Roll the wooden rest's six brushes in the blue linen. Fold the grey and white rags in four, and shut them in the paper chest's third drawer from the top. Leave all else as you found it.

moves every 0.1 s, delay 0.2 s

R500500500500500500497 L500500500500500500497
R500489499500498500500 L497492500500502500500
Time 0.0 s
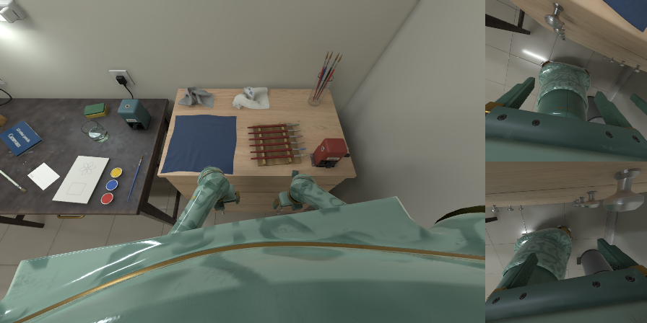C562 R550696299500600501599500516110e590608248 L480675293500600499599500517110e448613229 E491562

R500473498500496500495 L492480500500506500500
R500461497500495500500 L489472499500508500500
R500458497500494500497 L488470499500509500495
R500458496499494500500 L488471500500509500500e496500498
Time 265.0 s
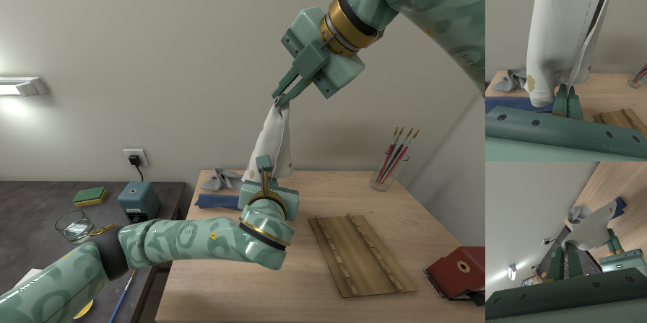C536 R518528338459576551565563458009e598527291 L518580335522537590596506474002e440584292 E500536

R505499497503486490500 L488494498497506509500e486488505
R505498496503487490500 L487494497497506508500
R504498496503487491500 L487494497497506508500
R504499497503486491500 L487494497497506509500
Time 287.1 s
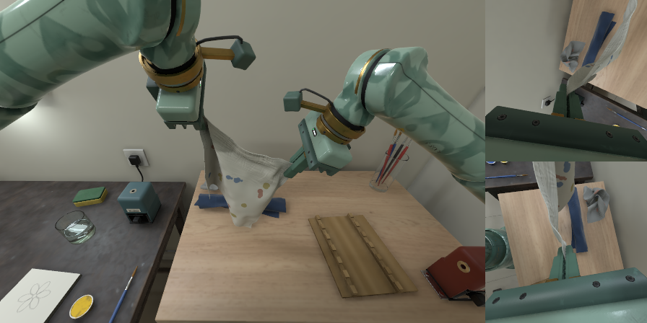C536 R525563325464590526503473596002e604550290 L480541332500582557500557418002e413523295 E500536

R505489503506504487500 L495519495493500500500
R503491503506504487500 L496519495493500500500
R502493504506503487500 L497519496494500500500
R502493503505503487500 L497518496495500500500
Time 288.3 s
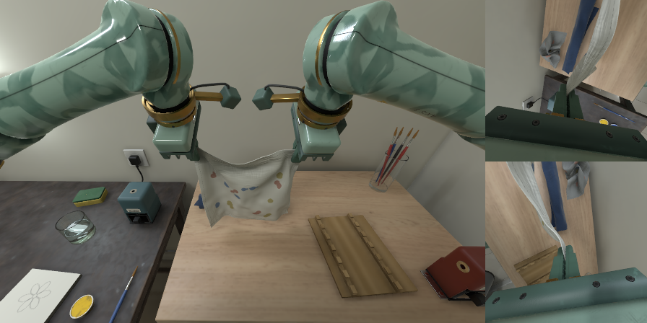C536 R529556328500591542500458591002e596529293 L475556329500591542499542409002e409531295 E500536

hold
hold
hold
hold
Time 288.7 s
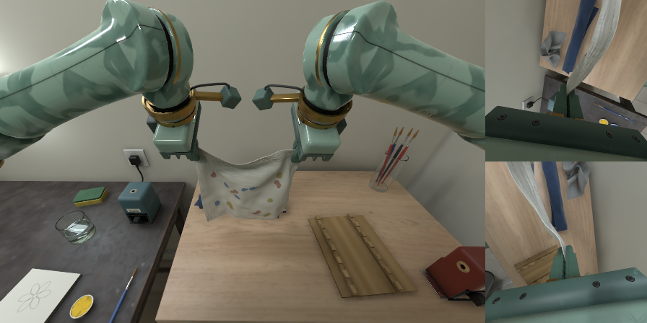C536 R529556328500591542500458591002e596529293 L476556329500591542499542409002e409531295 E500536

hold
hold
hold
hold
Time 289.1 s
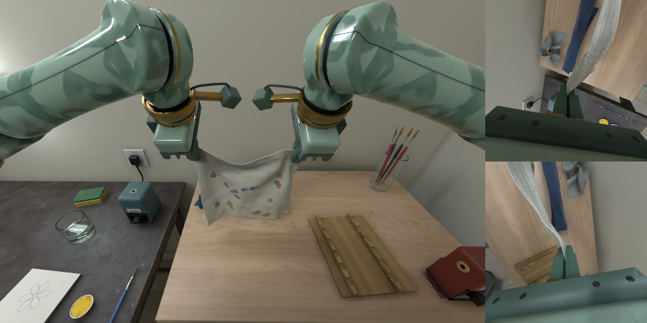C536 R529556328500591542500458591002e596529293 L476556329500591542499542409002e409531295 E500536

hold
hold
hold
hold
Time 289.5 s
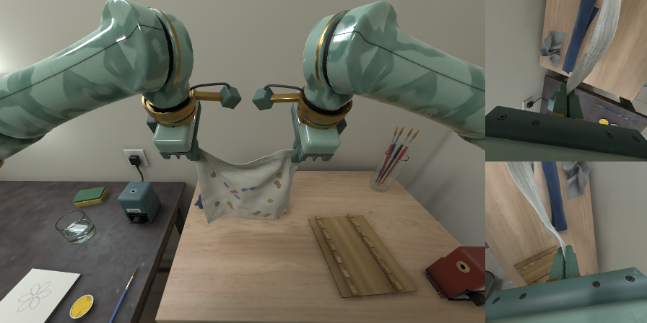C536 R529556328500591542500458591002e596529293 L476556329500591542499542409002e409531295 E500536

R504494499 L496497499
R507490499 L492495499
R506492499
L497498500
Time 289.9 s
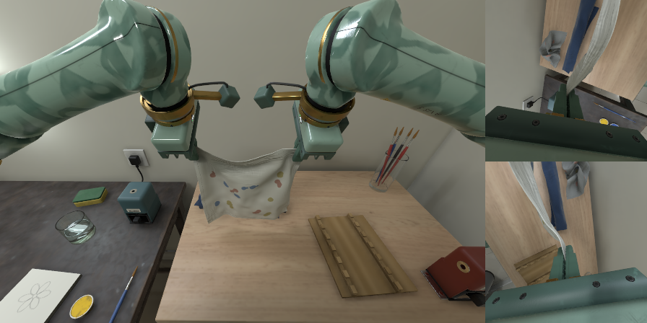C536 R530555328500591542500458591002e597529293 L474556329500591542499542409002e408531295 E500536

hold
hold
hold
hold
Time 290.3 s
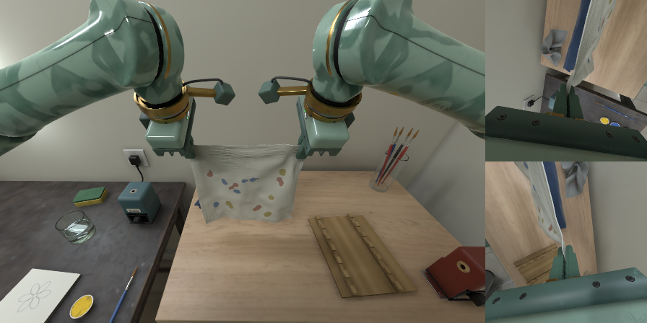C536 R531554328500591542500458591002e598528292 L473555329500591542499542409002e407531294 E500536

hold
hold
hold
hold
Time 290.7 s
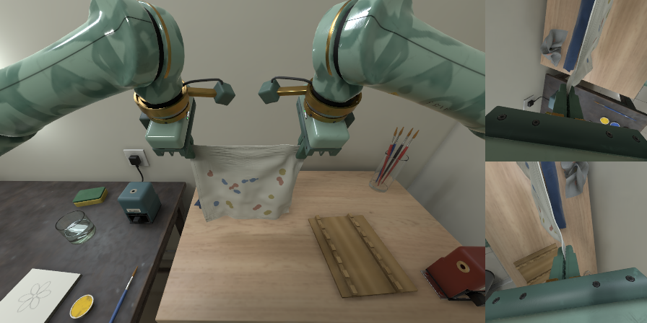C536 R531554328500591542500458591002e598528292 L473555329500591542499542409002e407531295 E500536

hold
hold
hold
hold
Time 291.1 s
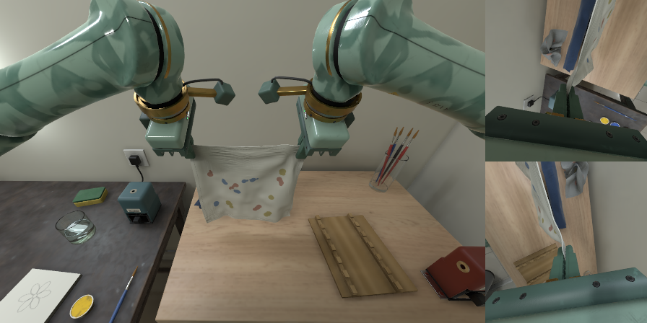C536 R531554328500591542500458591002e598528292 L473555329500591542499542409002e407531295 E500536

hold
hold
hold
hold
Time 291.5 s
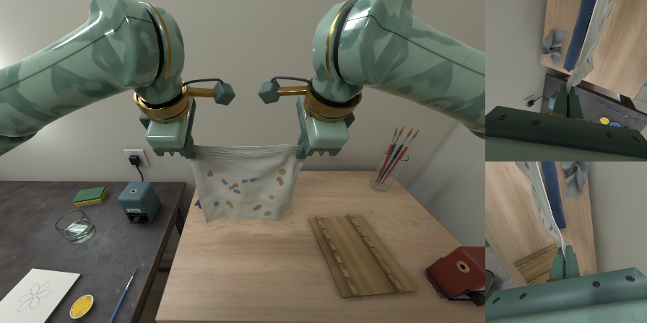C536 R531554328500591542500458591002e598528292 L473555329500591542499542409002e407531295 E500536

hold
hold
hold
hold
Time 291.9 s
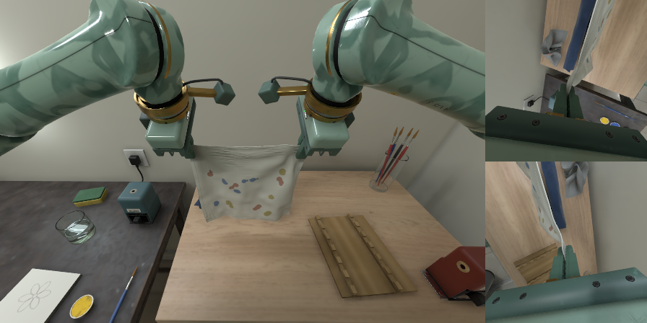C536 R531554328500591542500458591002e598528292 L473555329500591542499542409002e407531295 E500536

hold
hold
hold
hold
hold
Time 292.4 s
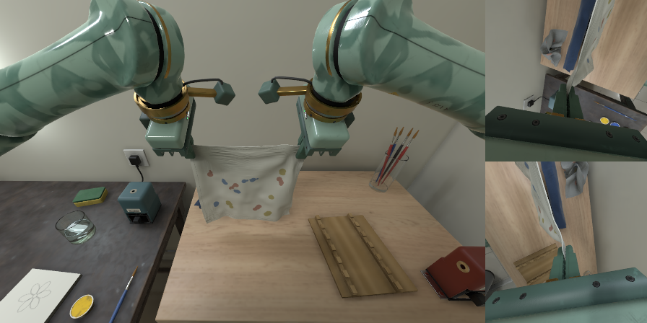C536 R531554328500591542500458591002e598528292 L473555329500591542499542409002e407531295 E500536

R494504486497500500500 L494505486498500500500
R487509473495500500500e494495502 L488510473495500500500e484500492
R483511467494500500500e492494503 L484511466494500500500e481501490
R484511467493500500500e490493503 L484511467494500500500
R485511467493500500500e490493503 L484512468493500500500
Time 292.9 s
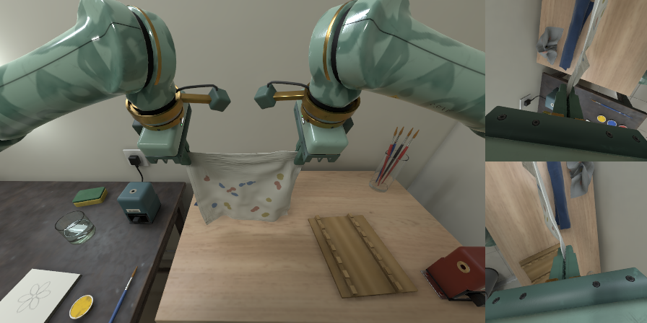C536 R528555323500592539501461592002e597527292 L471557324500592539499539408002e403530293 E500536

R485511467494500500500 L484512467493500500500
R484512467494500500500 L484512466493499500500
R484511467493500500500 L484512467493499501500
R485511467493500500500 L485511468493500501500
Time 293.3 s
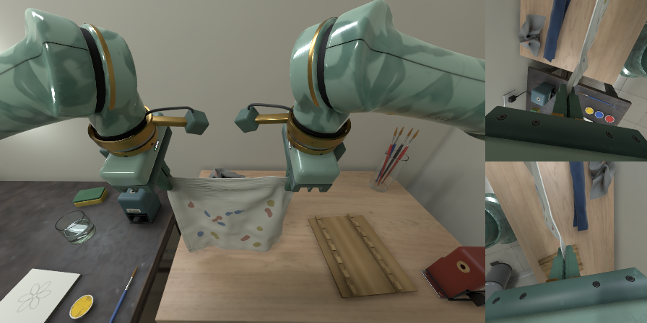C536 R522561310500595531501469595002e592524293 L464562310500595531499531405002e395531288 E500536

R486511471494500500500 L486511471493500500500
R491511486496500500500 L491511486
R496510504 L496511503498500500500
R500511514e501517505 L500510514
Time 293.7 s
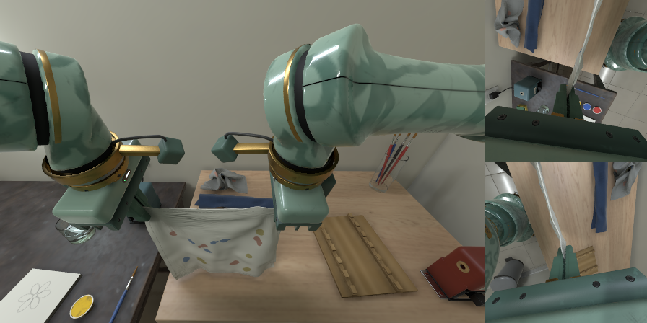C536 R515566297500597523501477597002e586521295 L458567297500597522500522403002e388531282 E500536

R501511516e502520505 L501510516
R500510515e501517504 L500510514
R500509514e503512502 L500509514
R500510514e502513502 L500510514e502515504
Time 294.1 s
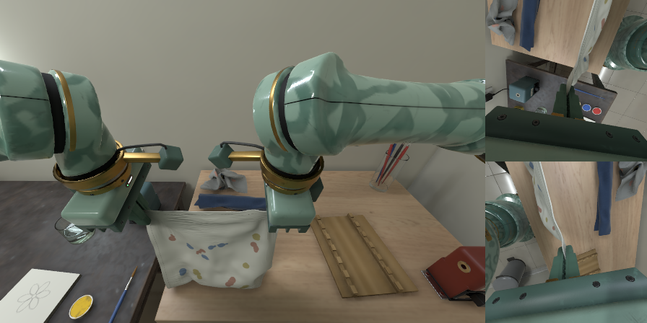C536 R514570300500598520501480598002e585527297 L457571301500598520500520402002e388535282 E500536

R500510515 L500510515e504515504
R500511516 L500511516
R500511518 L500510518
R500511518 L500511518
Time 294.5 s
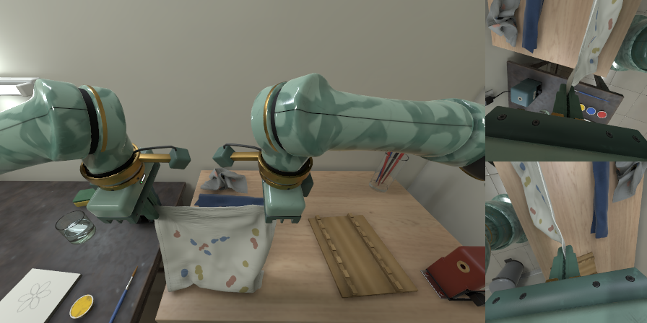C536 R514574306500598521501479598002e586532298 L457576307500598520500520402002e389541284 E500536

R500511519 L501511519
R500511519 L500511519
R500511518 L500511519
R500512518 L500511518
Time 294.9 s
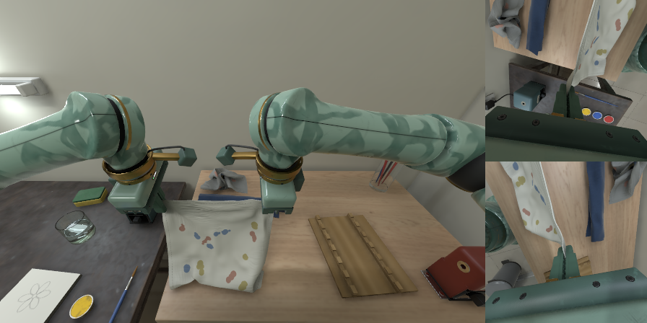C536 R514579314500598521501479598002e585538299 L457581315500598520500520402002e390547285 E500536

R500512518 L500511518
R500512518 L500512518e507516503
R500512517 L500513517e507517503
R500513516 L501513515e507515502
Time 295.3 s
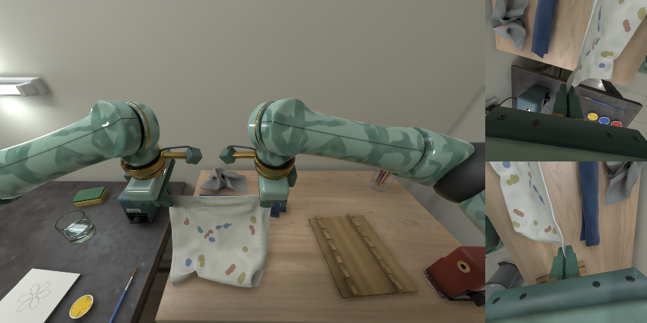C536 R514584322500598521501479598002e584544299 L457586323500598520500520402002e393552287 E500536

R500513515e497518500 L500512515e507513502
R500512515 L500512516
R500513515 L500513516
R500513516 L500513516
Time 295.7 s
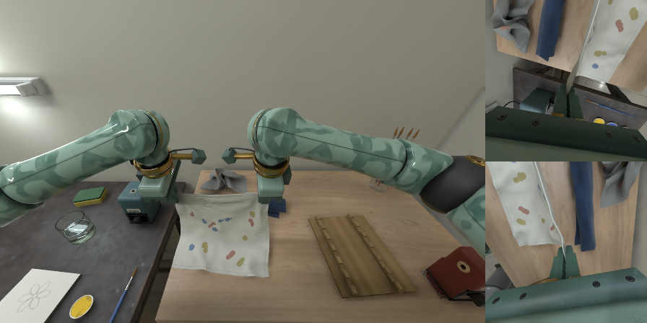C536 R514590330500598521501479598002e583551300 L457591330500598520500520402002e396558288 E500536

R501513515 L500512515
R500512512 L500511512
R500510509 L500510509
R500510507 L501510507
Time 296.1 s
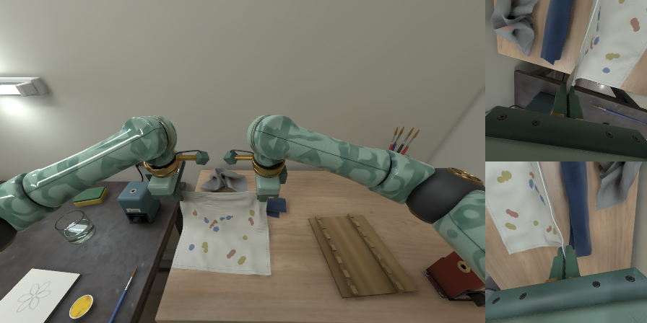C536 R515596336501598520501479598002e581556300 L457597337500598520500520402002e399563289 E500536

R500510507 L500510507
R500510507 L500510507
R500509507 L500509507
R500505504 L500505504
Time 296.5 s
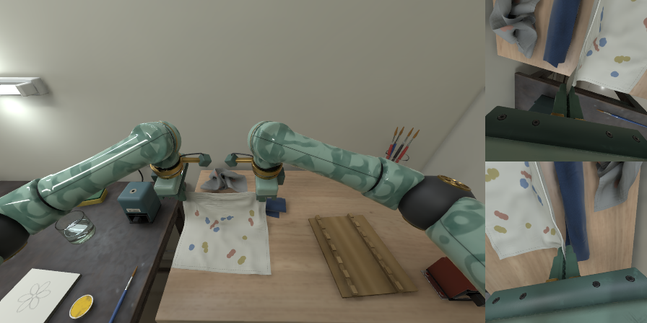C536 R515600340500598521501479598002e579560299 L457602341500598520500520402002e401567289 E500536

hold
hold
hold
hold
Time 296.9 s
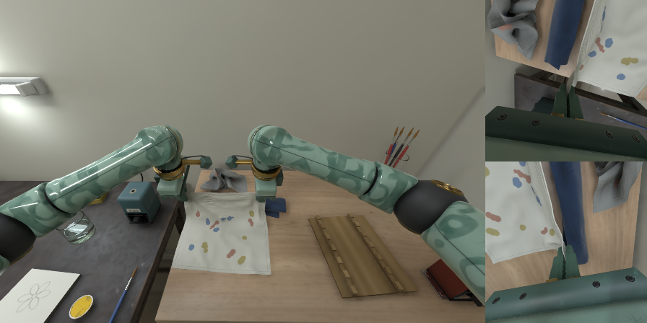C536 R515603342500598521501479598002e578562299 L457604343500598520500520402002e402568289 E500536

E500508
E500530
E500557
E500573
E500567
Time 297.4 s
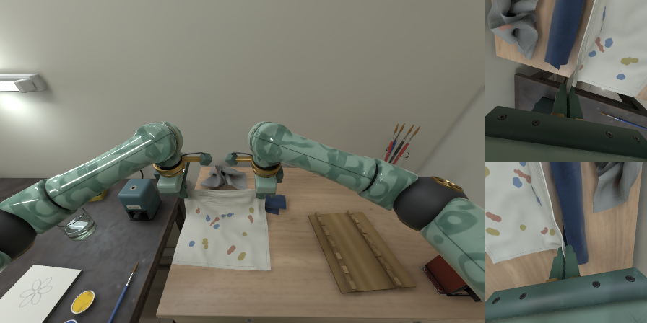C538 R515602342500598521501479598002e579561299 L457604343500598521500521402002e402568289 E500538

hold
hold
hold
hold
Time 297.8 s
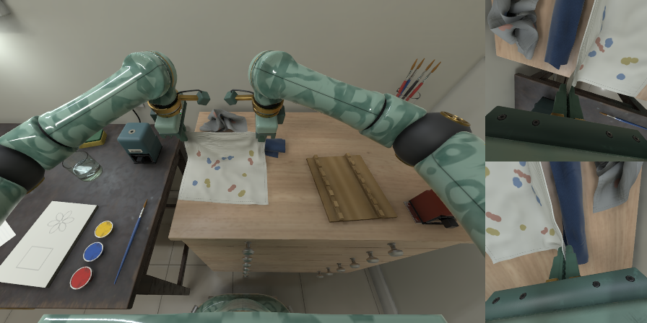C553 R515596345500598521501479598002e579555302 L457598346500598521500521402002e402562292 E500553

hold
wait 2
R500497493501499501500 L501497493501500500500
R501494486502499501500 L501494486503500500500
R501493482503500500500 L501492482503500500500
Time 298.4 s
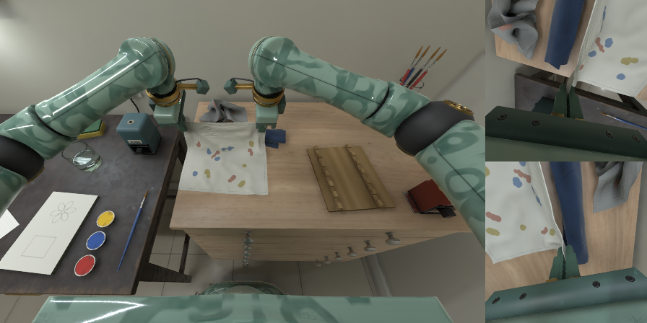C555 R515596345500598521501479598002e579555302 L457597346500598521500521402002e402562292 E500555

R501492482503501499500 L501493482503500500500
R501493483503500500500e507497498 L501494483503500500500
R501494483503500500500e507498498 L501494483503500500500
R501497483503500500500e506499498 L501497483503500500500
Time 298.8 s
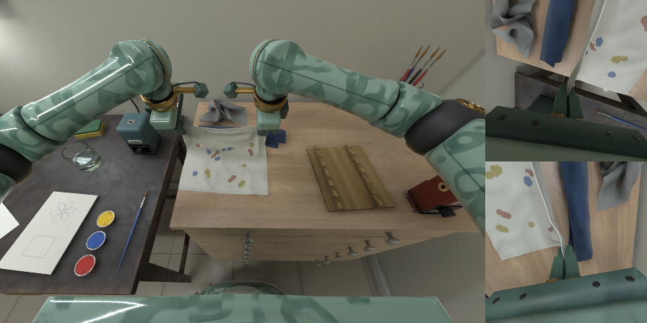C555 R515593339500597525501475597002e582553302 L458595340500597525500525403002e398560290 E500555

R500501483503500500500 L500502483502500500500
R500504484502500500500 L500504483502500500500e494507493
R500504483502500500500 L500504483503500500500e494507493
R500503483503500500500 L500504484503500500500
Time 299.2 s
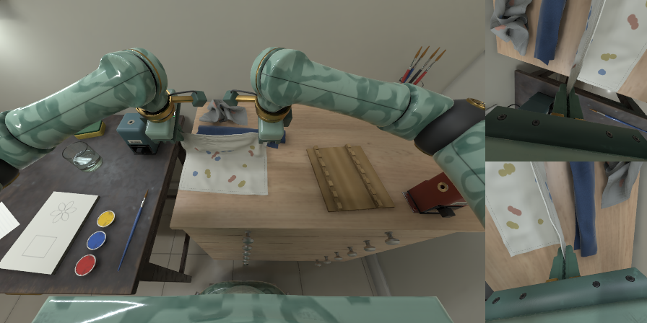C555 R515593332500595530501470595002e585553301 L458594333500596529500529404002e395560288 E500555

R500504483503500500500 L500504484503500500500
R500507485503500500500 L500506485503500500500
R500509486503500499500 L500510486503500500500
R500510487503500499500 L501511486503500500500
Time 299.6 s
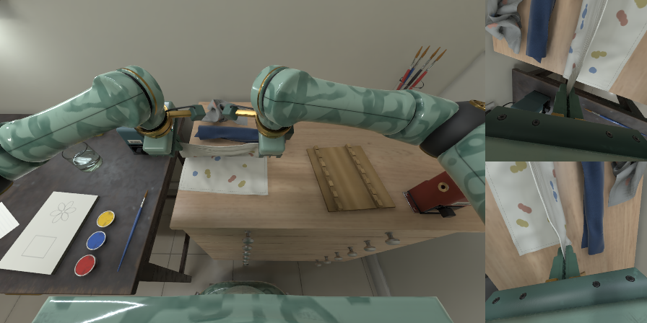C555 R515594325500594534501466594002e587553300 L458596326500594534500534406002e392562285 E500555

R500511487503500500500 L500511487503500500500
R500511487503500500500 L500510487503501500500
R500511487503500500500 L500511487503501500500
R500510490504500500500 L500511490504500500500
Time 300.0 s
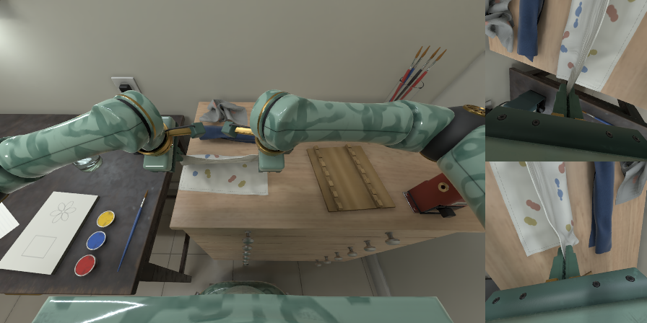C555 R515599320500593538501462593002e587556300 L458600321500592538500538408002e390565282 E500555

R500510492505500500500 L500510492504499500500
R500510494505500500500 L500509494504500500500
R500510493505500500500 L500510494505500500500
R500510493505500500500e499512496 L500510493505500500500
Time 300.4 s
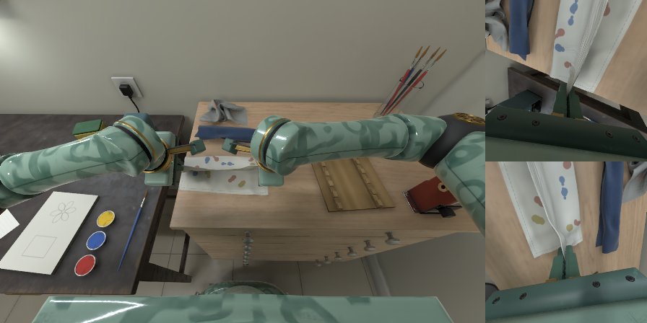C555 R515603316500590543501457590002e587559299 L458605316500590543500543410002e389569278 E500555

R500509493505500500500e498513496 L500510494505500500500
R500508495504500500500 L500508495504500500500
R500508495503500500500 L500507497504500500500
R500507496503500500500 L500507497504500500500
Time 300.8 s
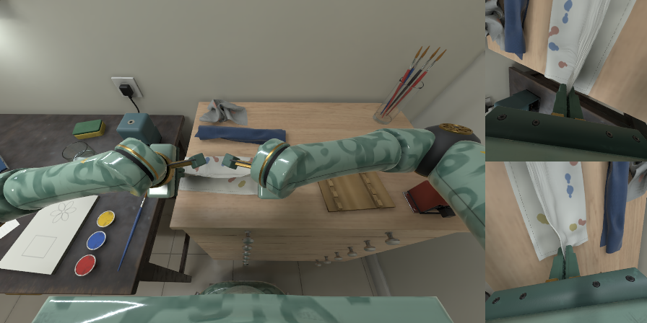C555 R515608313500587549501451587002e586564297 L458609314500587549500549413002e388573275 E500555

R500507495504500500500 L500507497503500500500
R500507495504500500500 L500507497503500500500
R500506496503500500500 L500506498503500500500
R500504497 L500504499
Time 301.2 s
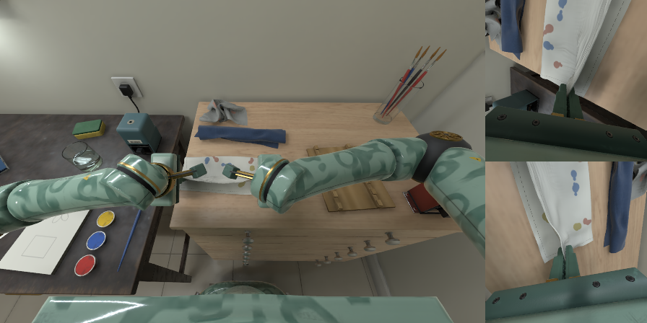C555 R515611311500584553501447584002e586567296 L458612313500585553500553415002e387576272 E500555

L500501499501500500500
L500500500
R500499500
hold
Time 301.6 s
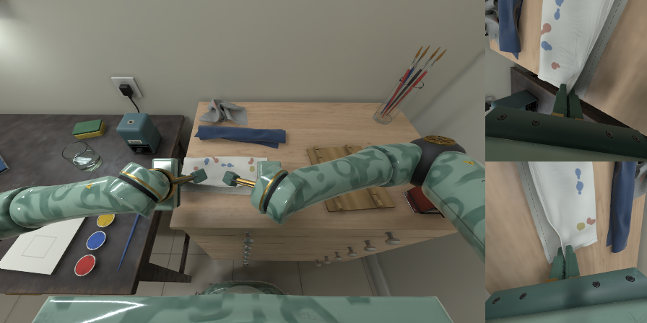C555 R515613310500583556501444583002e586568296 L458614312500583556500556417002e387577270 E500555

hold
hold
R500500501
hold
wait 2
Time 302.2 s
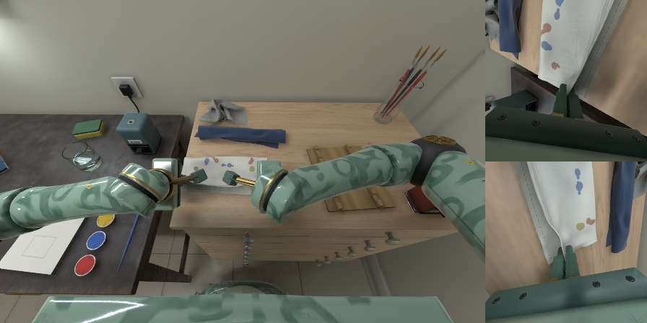C555 R515613311500583556501444583002e586568296 L458614312500583556500556417002e387577270 E500555

R501499499500500500510 L500499499500500500506
R501498499500500500509 L500499499499500500509
hold
R500498500499500500505 L500498500499500500505
R499498499 L500498499
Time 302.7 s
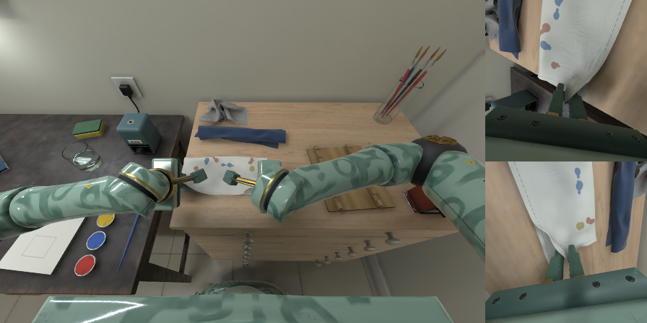C555 R515612311500583555501445583011e586568296 L458614312500583555500555417011e387577270 E500555

R500498499499500500500 L500498498499500500500
R500498495497500500500 L500498496497500500500
R500498492495500500500 L500498493496500500500
R500498491495500500500 L500499491495500500500
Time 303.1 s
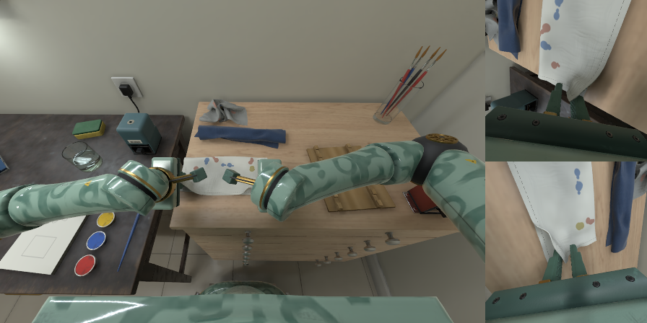C555 R515612310500584554501446584016e586568296 L458613312500584554500554416016e387577271 E500555

R500499491495500500500 L500499491494500500500
R500499491494500500500 L500499491494500500500
R500498491494500500500 L500498491494500501500
R500493492492500500500 L500494491492500500500
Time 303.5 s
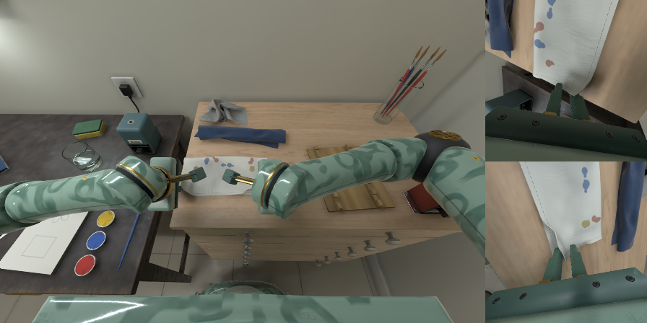C555 R515611307500588547501453588016e586566297 L458613309500588547500547412016e387576272 E500555

R500488492489500500500 L500489492490500500500
R500486493488500500500 L500486493488500500500
R502486494489500500503 L501486494488500500506
R512484498491500500500 L503486499490500500500
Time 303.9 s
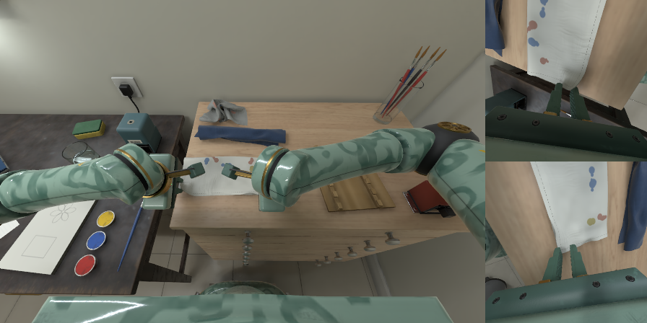C555 R515608303500593536501464593016e586562298 L458610305500593536500536407016e387572275 E500555

R523483502494500500504 L505487504492500500506
R529482505496500500500e531490489 L506488506493500500500
R530482506497500500504 L506488507493500500506
R530482506496500500500 L506488507494500500500
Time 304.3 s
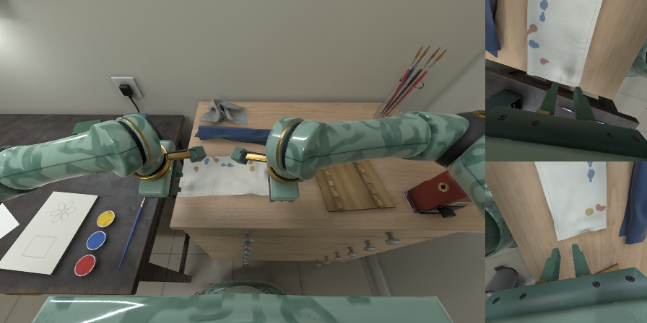C555 R521602303500597525501475597023e591556298 L459604305500597523500523403028e389566281 E500555

R530482506496500500503 L506488507494500500506e510491512
R530483505497500500500 L506488507493500500500e510491512
R528484505497500499500 L506488507494500500500e509490511
R518489503 L504492504497500500500
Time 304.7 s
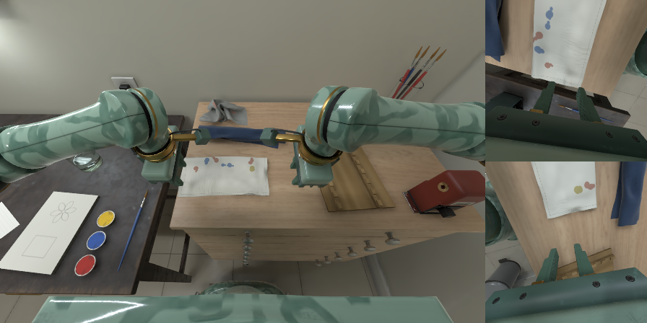C555 R534594306499598520501480598030e604552292 L462600308500599513500513401040e392561286 E500555

R506495501499500500500
hold
L499500500500500500500
hold
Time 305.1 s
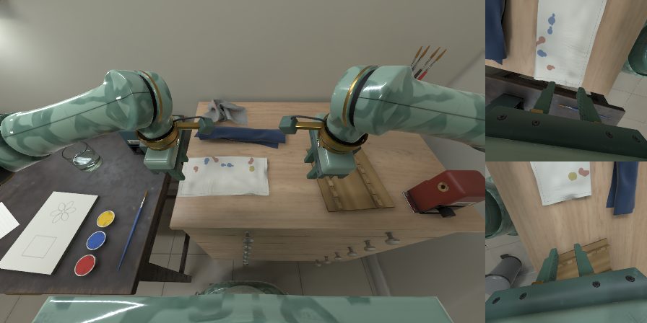C555 R540590307499598517500483598030e611548287 L463597310500600509500509400040e395558289 E500555

hold
R509497503500505500500 L514501503499500501497
R519495507500510500500 L528502507498500502500
R525494509500512500500 L536502508497500503500
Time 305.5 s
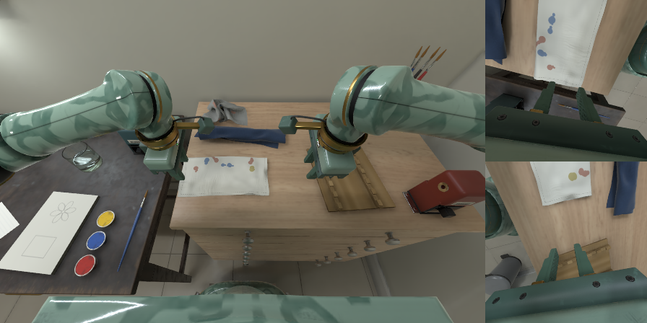C555 R540590307500599517501483599030e611548287 L463597310500600509500509400040e395558289 E500555

R524494509500512500500 L535502508497500503500
R523494508500512499500 L534502508497500502500e538500517
R523494508500512499500 L534502509498500502497e538501514
R523494508500512500500 L535503508498500502500e538500512
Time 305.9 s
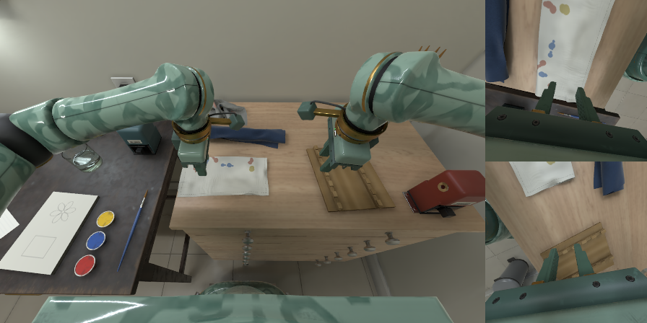C555 R550588311502599517518483597030e617545282 L478598314496600504499504400037e408556297 E500555

R523494508500512501500 L534503508498500502500e537499510
R521495508500513504500 L531506505499500502500e535501507
R519496509500514508500 L528509502500500503500e532503505
R518496509500514510500 L526511500500500503500
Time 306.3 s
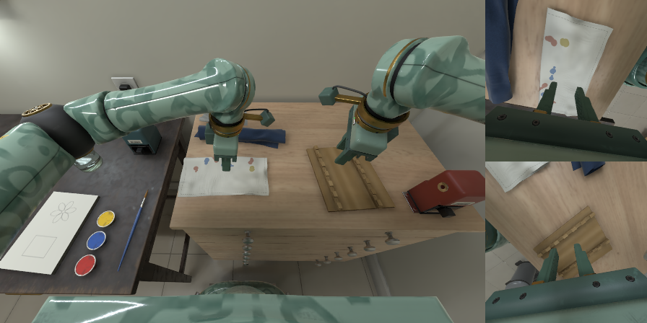C555 R560586314504599516535484592030e622543277 L492600317492600500499500400034e424556303 E500555

R518496508500514511500 L526512500500500503500
R517496508500514511500 L526511500501500503500
R517497508500514510500 L526511500501500503500
R518497509500514510500 L526511500500500503500
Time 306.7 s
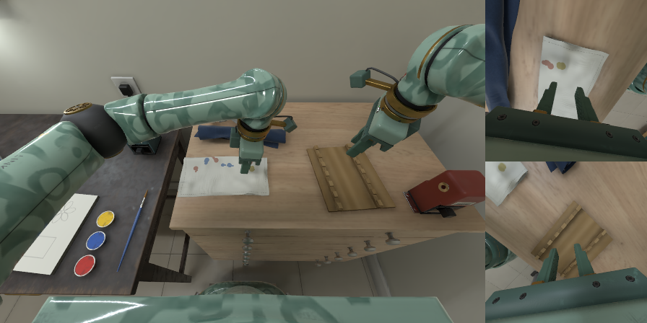C555 R567584318493599516555491583030e628543268 L503605318487599499499499400034e438557304 E500555

R517497509500513510500 L524511500500500503500
R511497505500508507500 L515507499
L505502499501500500500
hold
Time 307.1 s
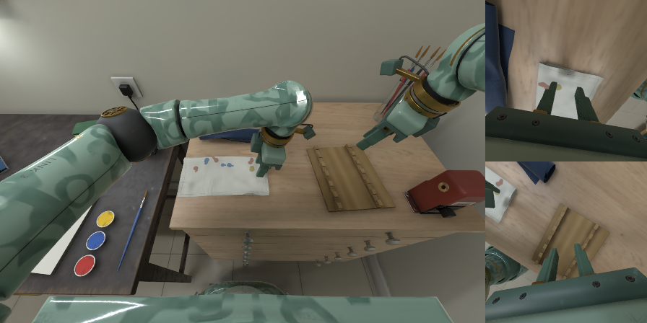C555 R575583322482597518570500571030e632543260 L513609318482598499499499400034e451558303 E500555

hold
hold
hold
R499500499
